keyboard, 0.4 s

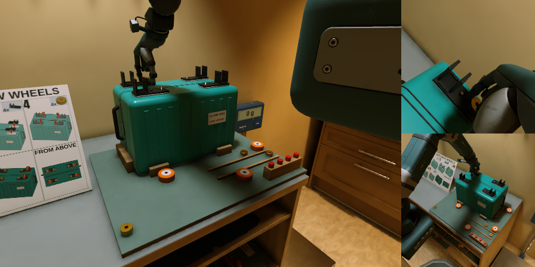R -167 132 710, 2 100 -2, -63 3 77, 44, tips 15 7 124, 16 87 125, 6 44 74. Base. Camera 399, 0 41 91, 100 -1 0

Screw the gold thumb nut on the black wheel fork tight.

> d15 w15 e2 x1
